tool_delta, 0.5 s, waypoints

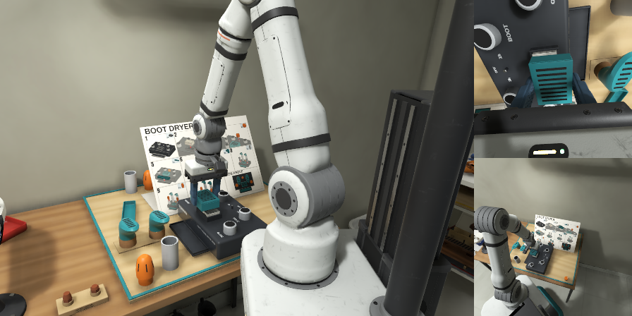R -78 447 861, -6 99 9, -86 0 -51, 56. Base. Camera 574, 1 35 94, 100 -3 0

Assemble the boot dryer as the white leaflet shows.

R509491506500501498488 B500500500
